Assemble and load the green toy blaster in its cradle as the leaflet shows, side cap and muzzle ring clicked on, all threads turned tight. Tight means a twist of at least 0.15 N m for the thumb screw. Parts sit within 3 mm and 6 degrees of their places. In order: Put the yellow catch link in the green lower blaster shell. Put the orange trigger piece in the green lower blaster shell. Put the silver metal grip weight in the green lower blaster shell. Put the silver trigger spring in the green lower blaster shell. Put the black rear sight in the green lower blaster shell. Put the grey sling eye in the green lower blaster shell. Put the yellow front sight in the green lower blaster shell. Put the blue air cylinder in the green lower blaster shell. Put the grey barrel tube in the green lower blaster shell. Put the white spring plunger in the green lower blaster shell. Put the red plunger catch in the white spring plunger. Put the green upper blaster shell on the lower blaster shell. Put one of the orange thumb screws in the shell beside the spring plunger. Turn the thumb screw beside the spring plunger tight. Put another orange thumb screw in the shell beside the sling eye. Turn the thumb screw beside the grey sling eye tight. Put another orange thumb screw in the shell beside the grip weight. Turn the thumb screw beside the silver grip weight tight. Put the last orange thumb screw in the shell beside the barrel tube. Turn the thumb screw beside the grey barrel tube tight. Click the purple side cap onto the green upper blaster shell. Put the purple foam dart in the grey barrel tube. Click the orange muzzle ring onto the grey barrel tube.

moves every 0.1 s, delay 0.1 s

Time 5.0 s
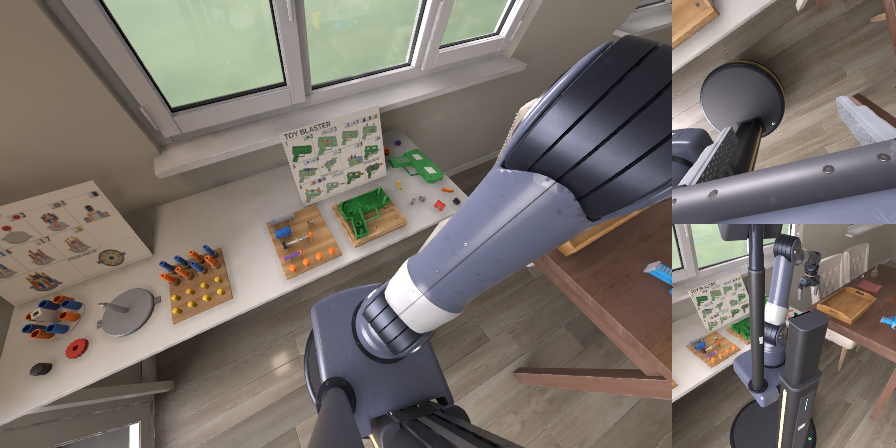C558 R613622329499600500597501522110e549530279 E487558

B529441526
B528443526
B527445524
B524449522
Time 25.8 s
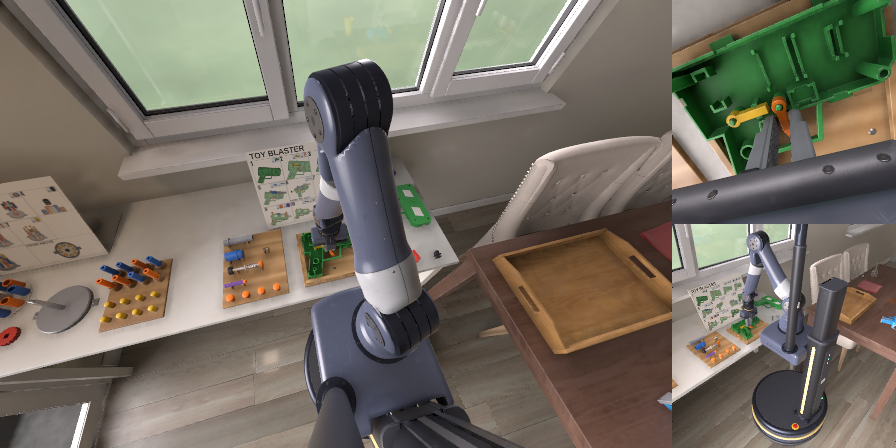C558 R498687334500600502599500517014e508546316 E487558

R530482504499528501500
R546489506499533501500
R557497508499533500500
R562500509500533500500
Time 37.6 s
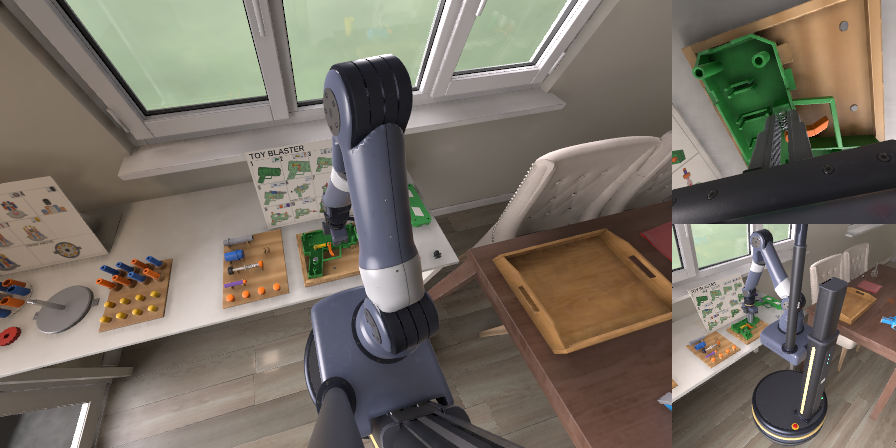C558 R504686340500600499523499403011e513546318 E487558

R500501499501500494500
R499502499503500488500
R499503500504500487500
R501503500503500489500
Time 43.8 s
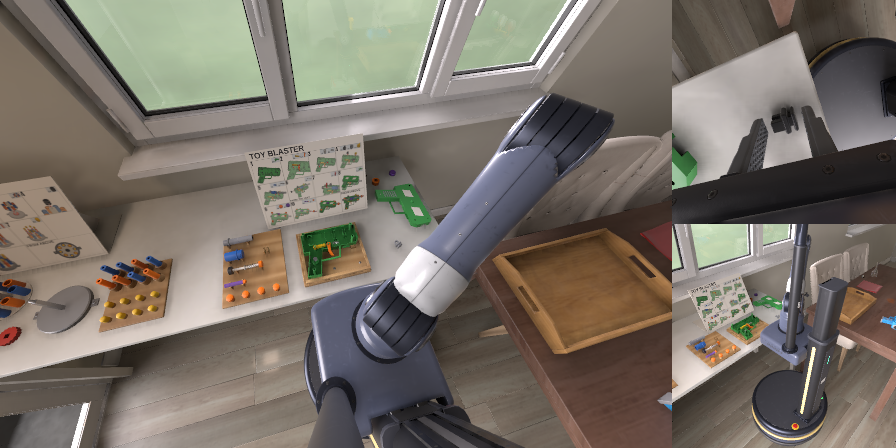C558 R597697332500600500515500401040e581557315 E487558

hold
hold
R500499500
R500498500501500500477
R500498500
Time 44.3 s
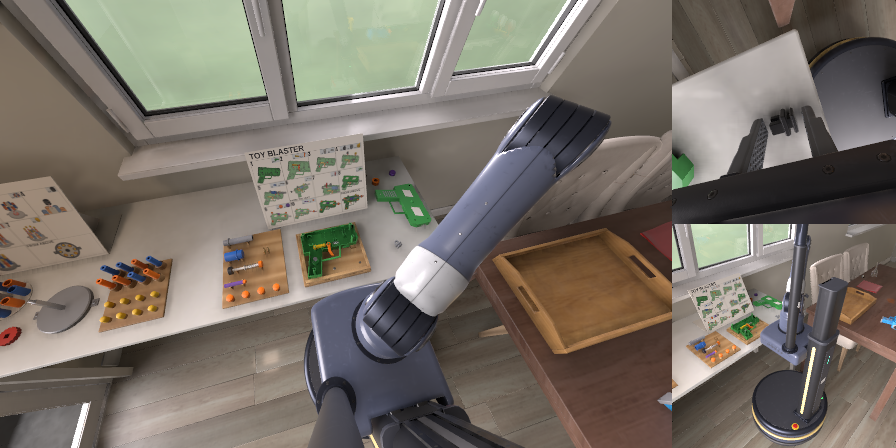C558 R597698332500600500515500401039e581558316 E487558

R500499500500500500500
hold
R500498500
R499490499
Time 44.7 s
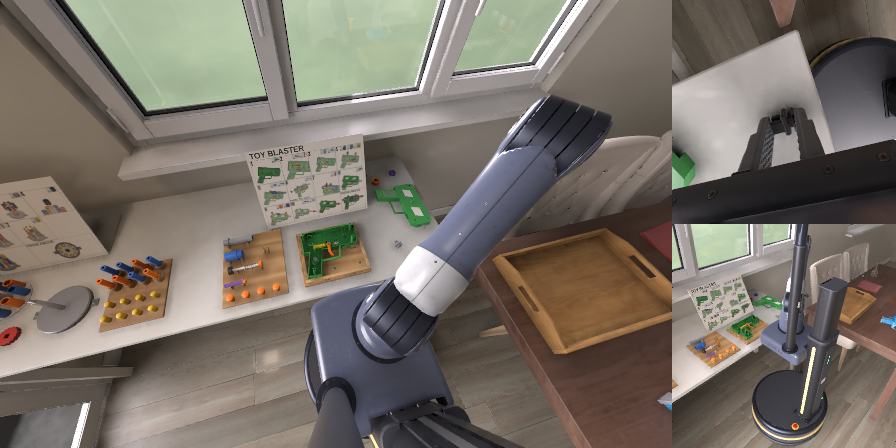C558 R597698332500600500515500401025e581557315 E487558

R499479499
R499465500
R494457500500499500500
R475463504
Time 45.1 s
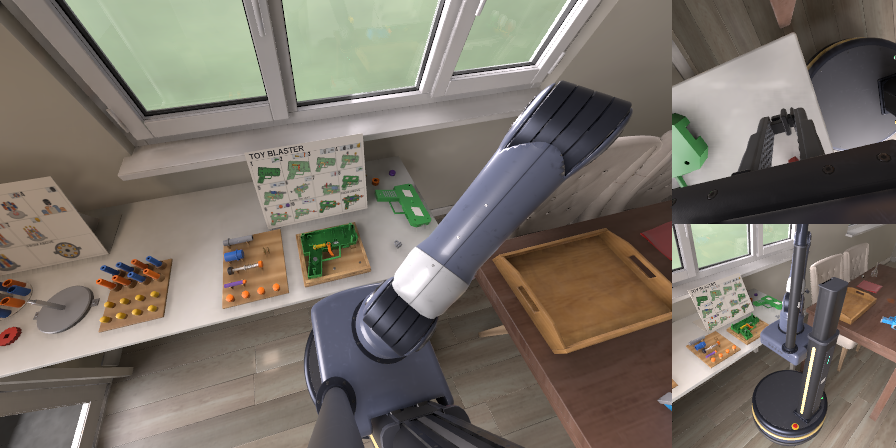C558 R596686332500600500515500401025e576551311 E487558

R455475509500499500500
R443489512
R439497512500498501500
R438500512
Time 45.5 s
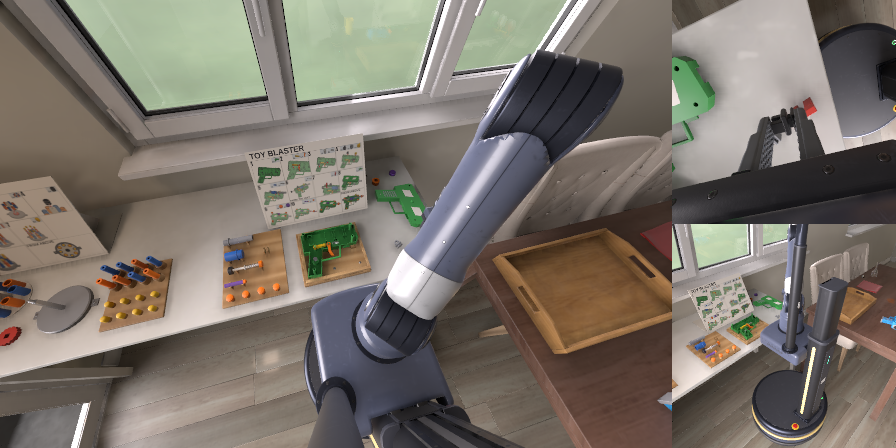C558 R577677336501600500517500401025e561541307 E487558

R437500512500499501500
R438501512500499501500
R436501512
R436500513500499501500
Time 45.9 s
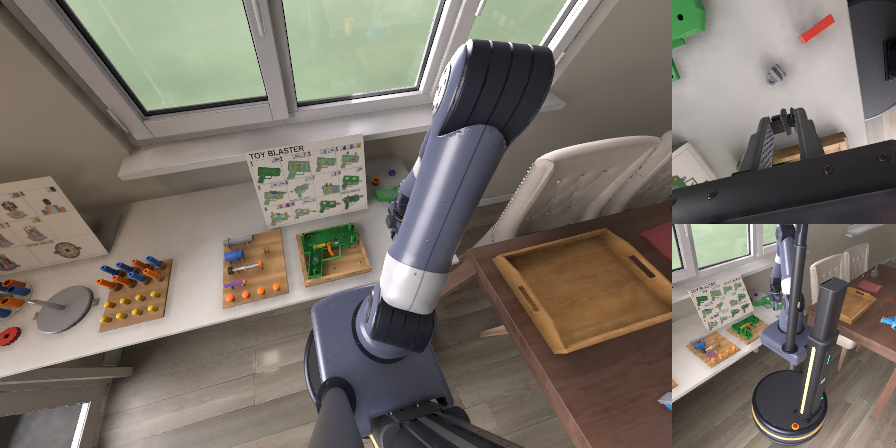C558 R551677341501600499519499402025e546540311 E487558

R436500513
R438501512500499501500
R436501512500498501500
R437500512
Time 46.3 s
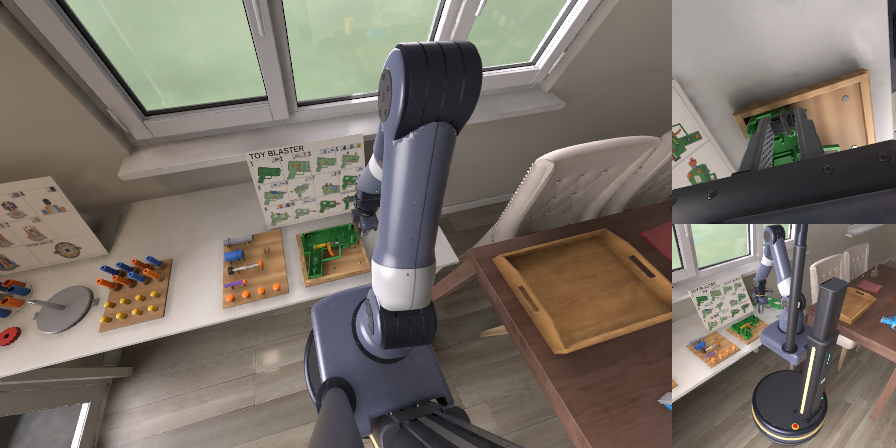C558 R524677347501600499520499402025e530540314 E487558

R438500512500499502500
R438500512
R441501512500499501500
R452508509500498501500
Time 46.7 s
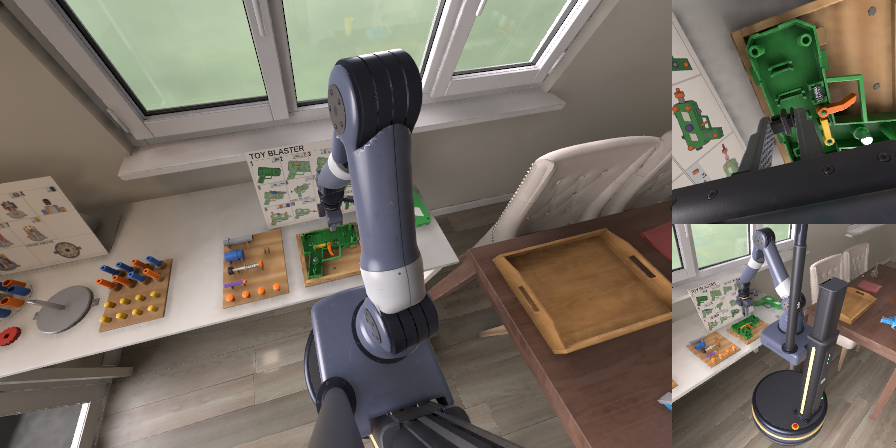C558 R497677352501600499522499402025e515543315 E487558

R467516506
R485518503
R495517501
R500510500
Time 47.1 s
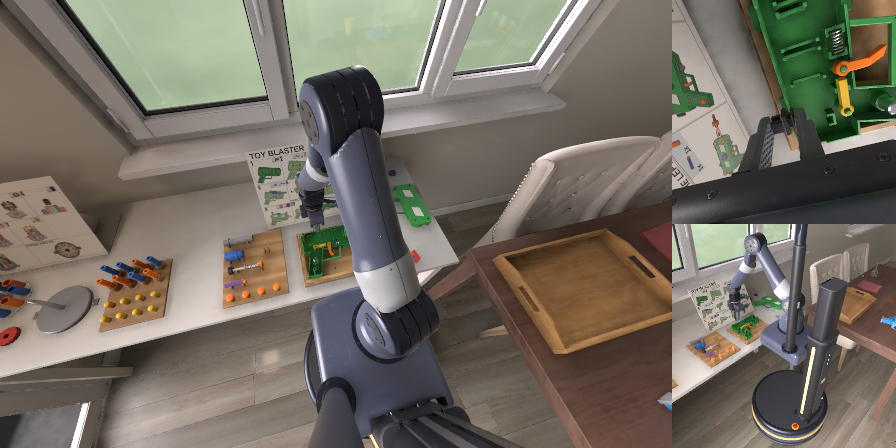C558 R486683354500600499523499403025e505549319 E487558

hold
hold
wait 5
R501502500
R501505500
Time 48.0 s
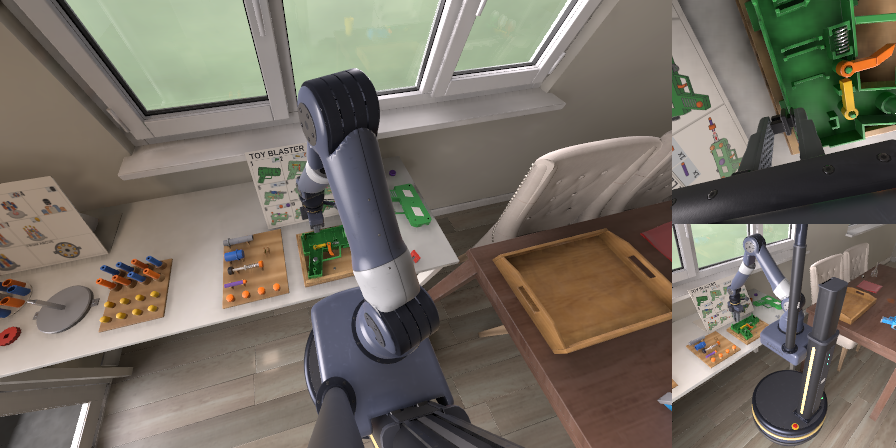C558 R485685354500600499523499403025e505551321 E487558

R501509500
R501511499
R501507499
hold
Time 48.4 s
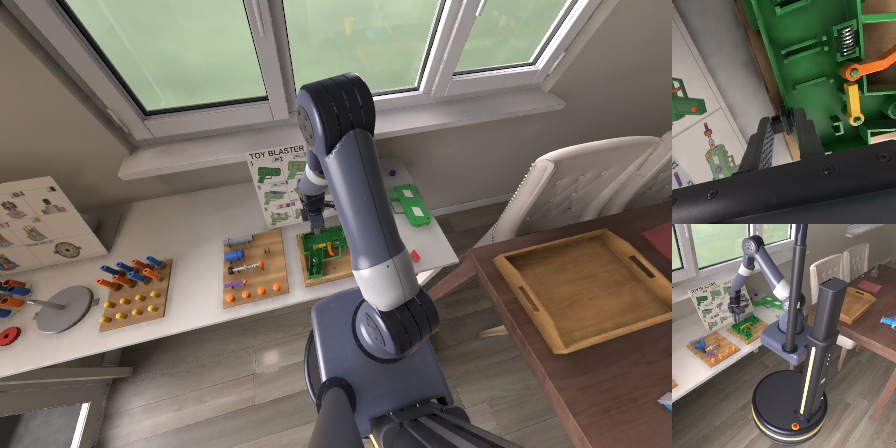C558 R486689354500600499523499403025e503553323 E487558

hold
hold
R501499500500500500510
R501499500500500500507
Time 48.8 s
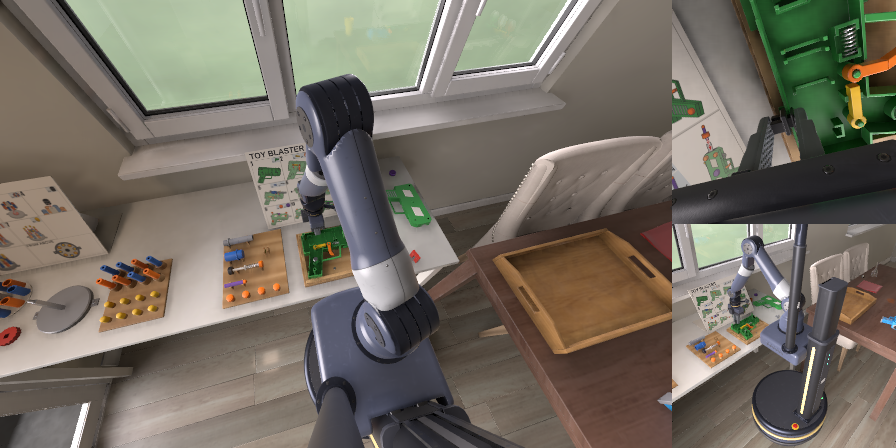C558 R486690354500600499523499403026e503554324 E487558

hold
hold
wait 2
R500490499
R503480499500502500506
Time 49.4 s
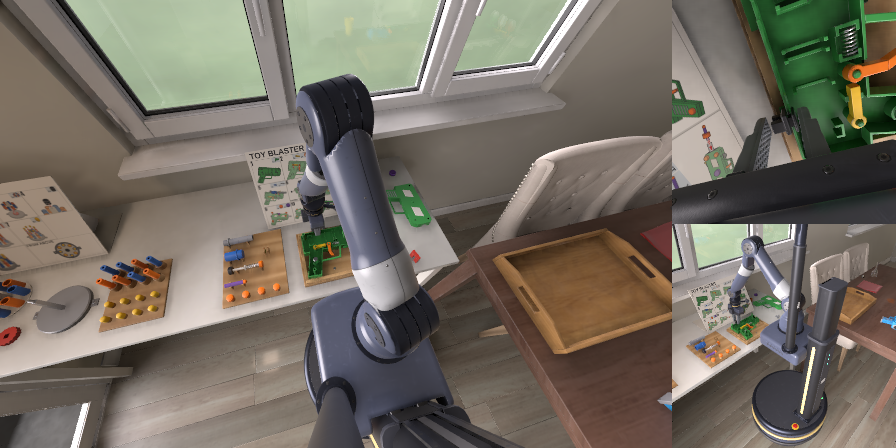C558 R486689354500600499523499403032e503554323 E487558

R515476496500511500500
R529479493500521500500
R545487491500524500500
R557496489500522500500
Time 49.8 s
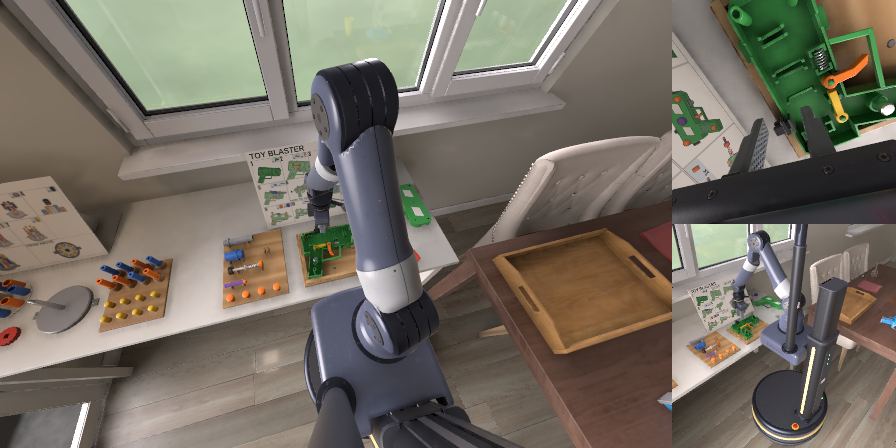C558 R494680353500600499503499400038e509547318 E487558

R563499487500521500500
R563500486500521499500
R563500486500521499500
R564500486500522499500
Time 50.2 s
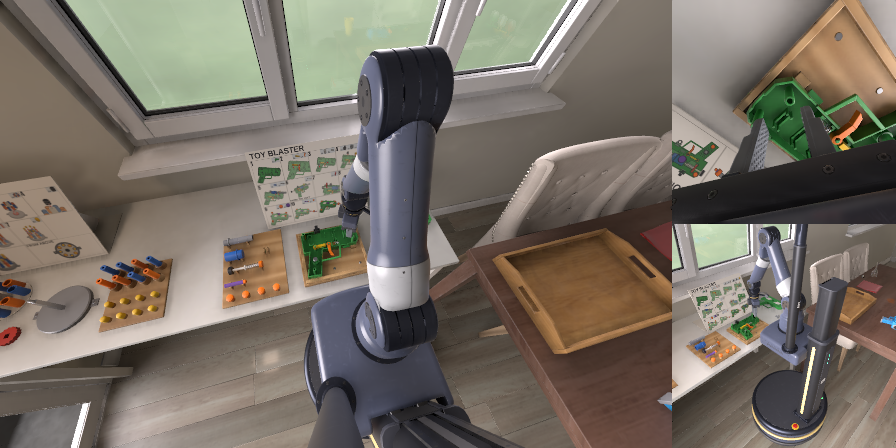C558 R520680347500600499471499404038e524542317 E487558

R564500487501521499500
R564500487501521499500
R563500486500521499500
R562502487500521499500
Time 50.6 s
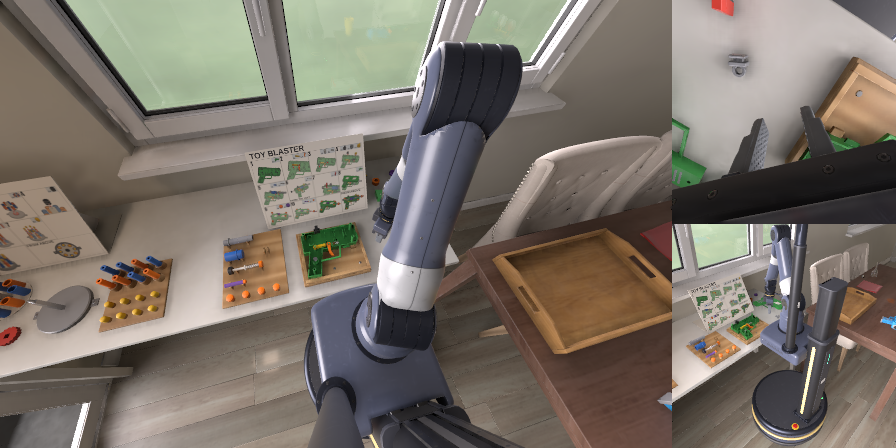C558 R547680341499600500441500419038e541541314 E487558

R549512490500520499500
R535523493500520499500
R519527496500514499500
R506524499500507499500
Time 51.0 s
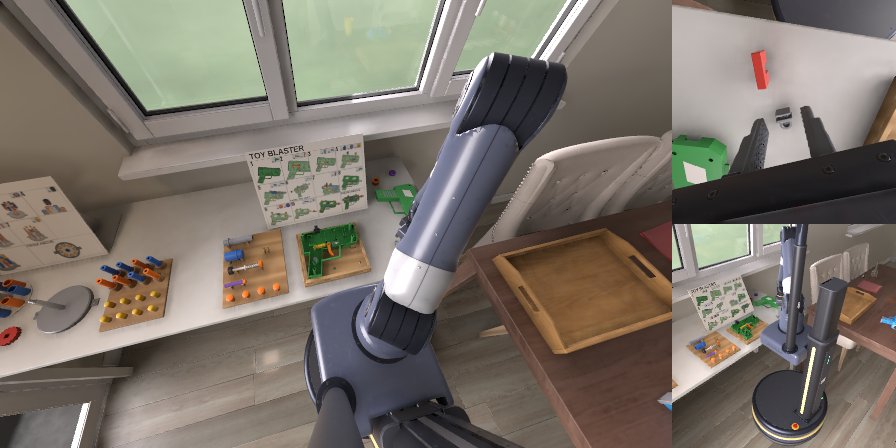C558 R566686337499600500420500440038e556545316 E487558

R500514500500503499500
R499505500500501500500
hold
hold
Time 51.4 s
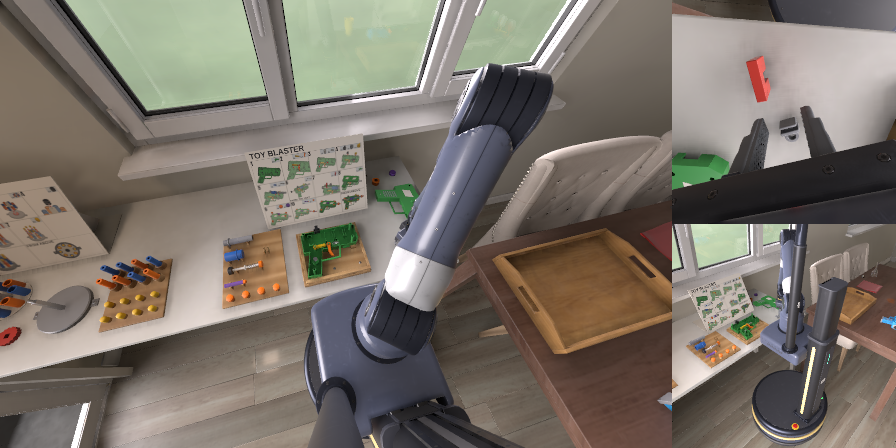C558 R566691337500600500417500444038e559550321 E487558

R494503509500499500500
R489507516500498500500
R491511513
R495514506
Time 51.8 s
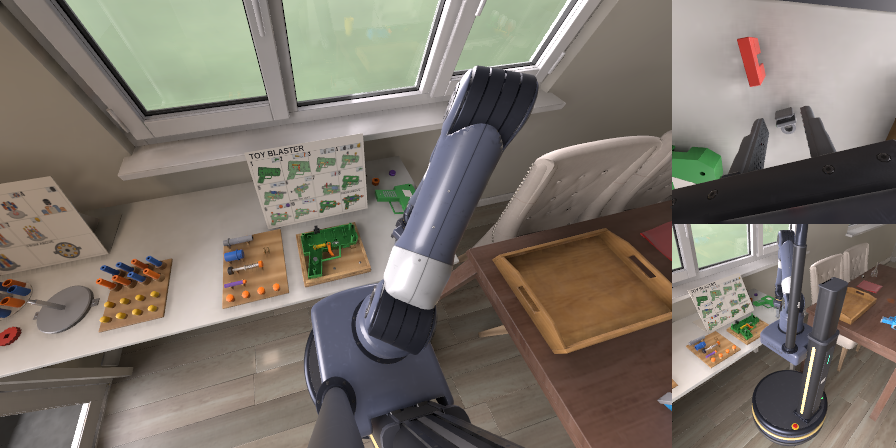C558 R563693341500600500418500442038e557551324 E487558

R498510502
hold
hold
hold
hold
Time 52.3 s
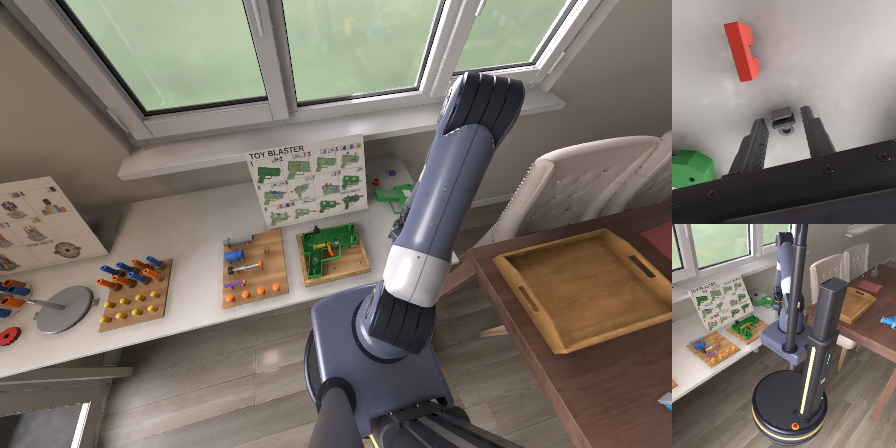C558 R563697342500600500418500442038e557555328 E487558

R500500500500500500477
hold
hold
hold
hold
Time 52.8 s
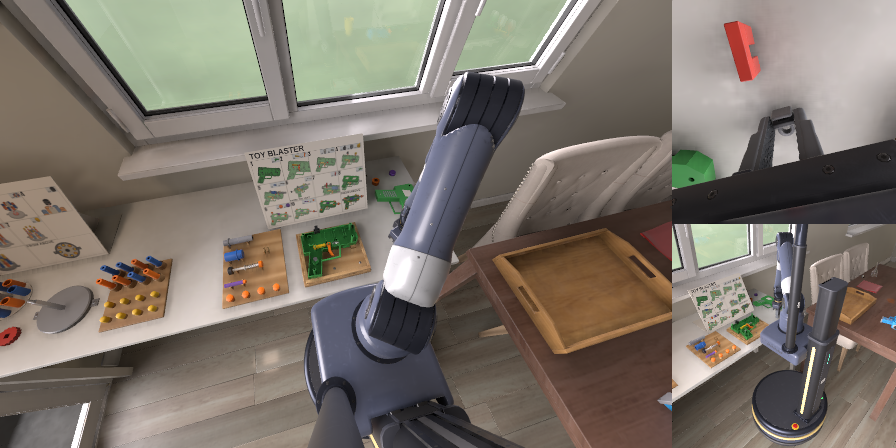C558 R563697343500600500418500442023e557555328 E487558

hold
R500494499
R500485499500500500490
R500472499500494500500
R500459499500483500500
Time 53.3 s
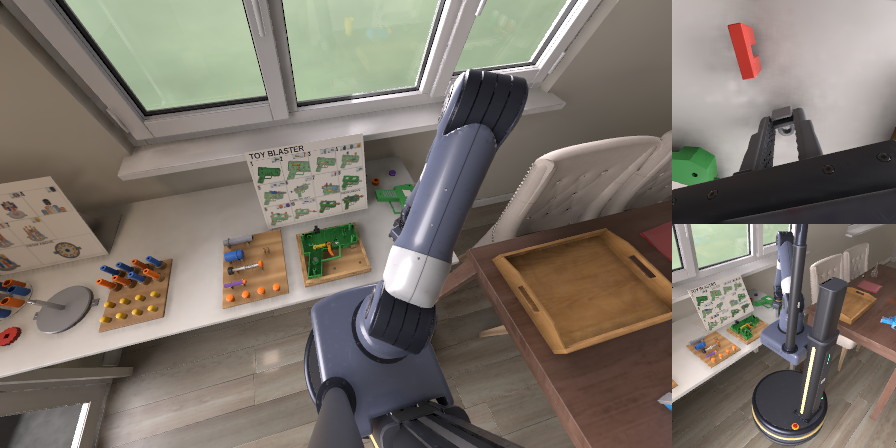C558 R563694342500600500418500442023e557552326 E487558

R493459499500471499500
R482468498499461499500
R471482497499455500500
R466493496499452500500
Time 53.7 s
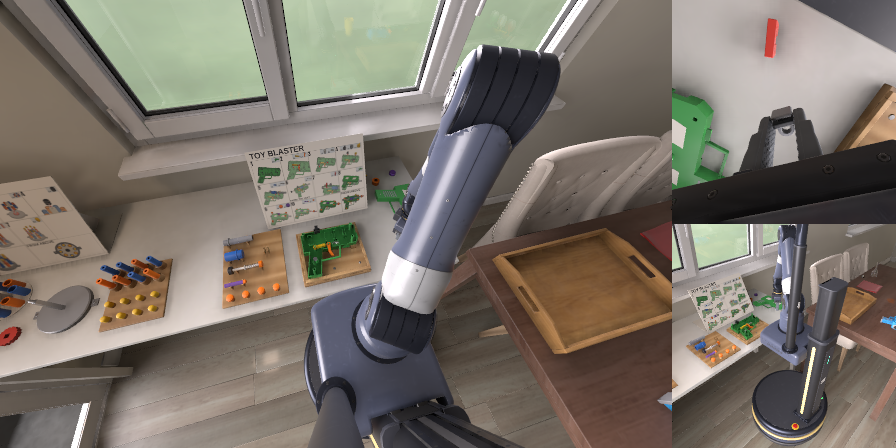C558 R559678342501600500448500415023e549541313 E487558

R463499496499451500500
R462500497500452501500
R461500496500451501500
R462500496500452500500
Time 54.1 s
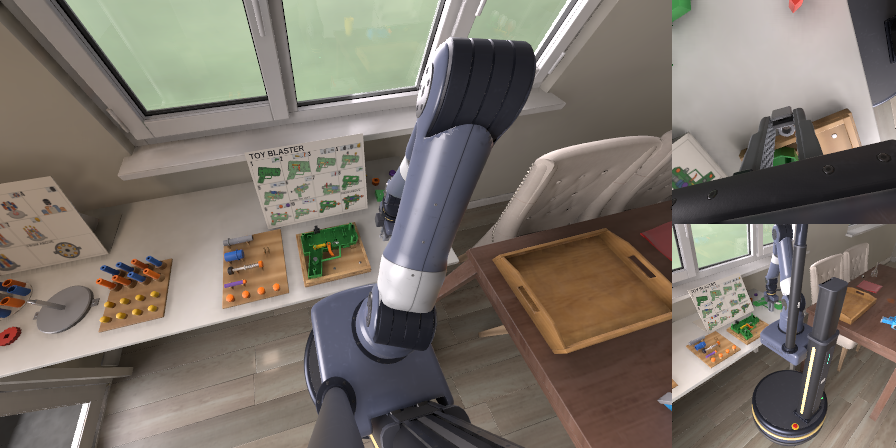C558 R544677341501600500518499402023e540539311 E487558

R462500496499452500500
R462500496499452501500
R461500496499451501500
R462500496499452501500
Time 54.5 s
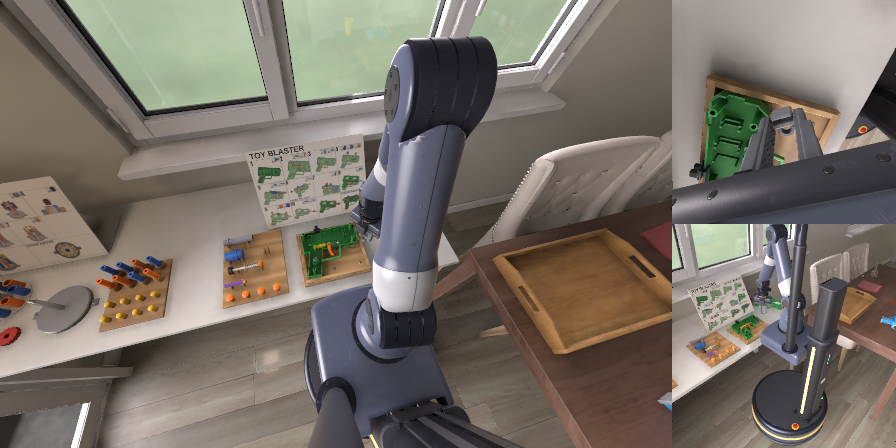C558 R527677339501600499579499439023e530538310 E487558

R469504497499452501500
R480511498500451501500
R491517499500462501500
R498518499500482500500
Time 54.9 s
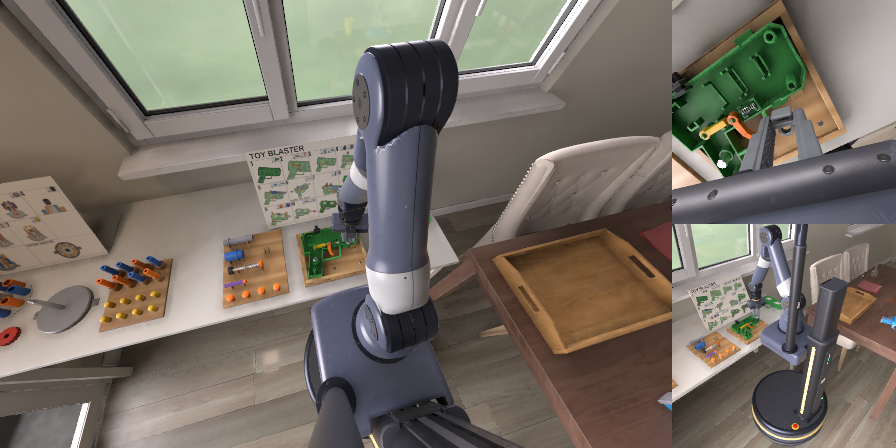C558 R514679338501600499600499508023e522540312 E487558

R500513500
R500505500
hold
hold
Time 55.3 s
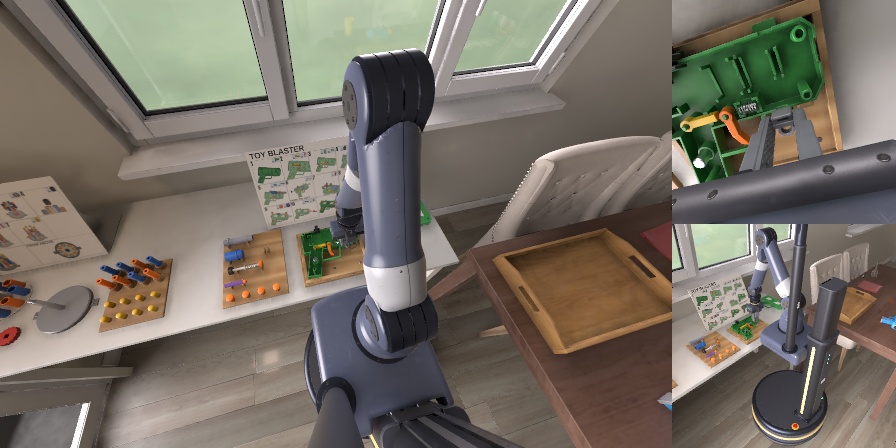C558 R513684338501600499597499523023e519544317 E487558

hold
R500502500
R500505500499499501500
R500509500
R501511499
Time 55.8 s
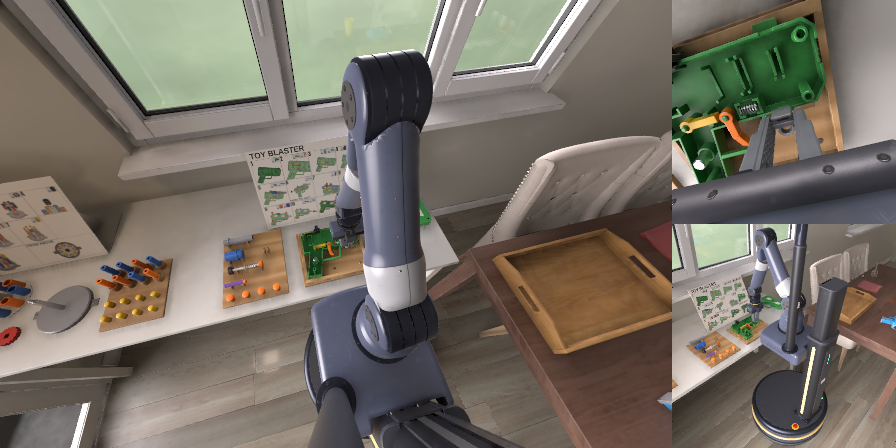C558 R513685338500600499597500524023e519545319 E487558

R501507499
hold
hold
R500500499500500500510
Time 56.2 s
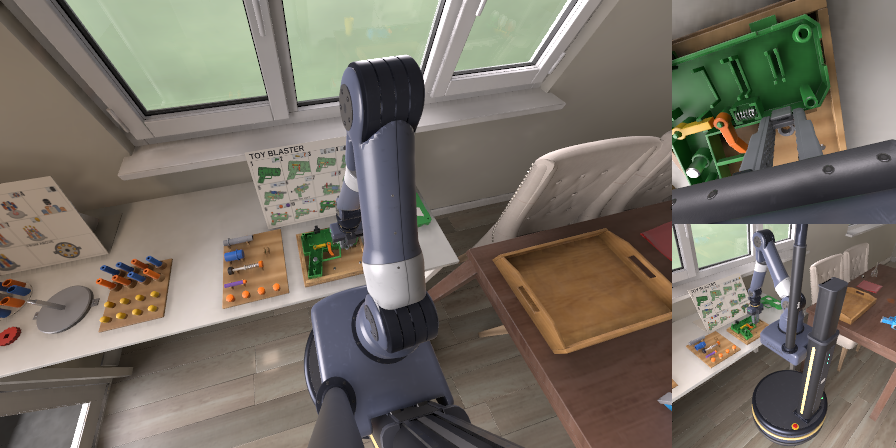C558 R513689338500600498597500524023e518547322 E487558

R500500499500500500507
R501500500
hold
hold
